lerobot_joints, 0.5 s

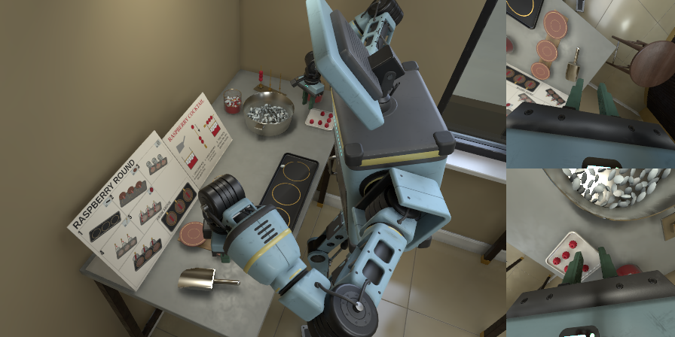R joints 58 127 -89 130 -93 46 -33, 123 -549 943, 1 0 -100, 61 -79 1, 29. L joints 123 62 -89 107 105 -105 48, 415 332 1183, 0 0 -100, -1 100 0, 27. Torso joints 497. Base. Camera 353 790 1970, 0 -68 -74, -100 -2 1
{"right_j1.pos": 58.2, "right_j2.pos": 126.7, "right_j3.pos": -88.8, "right_j4.pos": 130.2, "right_j5.pos": -93.0, "right_j6.pos": 46.4, "right_j7.pos": -32.8, "right_grip.pos": 27, "left_j1.pos": 122.9, "left_j2.pos": 61.7, "left_j3.pos": -89.3, "left_j4.pos": 107.1, "left_j5.pos": 105.3, "left_j6.pos": -104.6, "left_j7.pos": 47.9, "left_grip.pos": 25, "t1.pos": 497.3, "forward.pos": 0.0, "left.pos": 0.0, "turn_left.pos": 0.0}

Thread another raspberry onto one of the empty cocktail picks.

{"right_j1.pos": 57.0, "right_j2.pos": 128.3, "right_j3.pos": -92.9, "right_j4.pos": 136.6, "right_j5.pos": -100.3, "right_j6.pos": 43.1, "right_j7.pos": -25.0, "right_grip.pos": 27, "left_j1.pos": 122.9, "left_j2.pos": 61.7, "left_j3.pos": -89.3, "left_j4.pos": 107.1, "left_j5.pos": 105.3, "left_j6.pos": -104.6, "left_j7.pos": 47.9, "left_grip.pos": 25, "t1.pos": 497.3, "forward.pos": 0.0, "left.pos": 0.1, "turn_left.pos": 0.0}
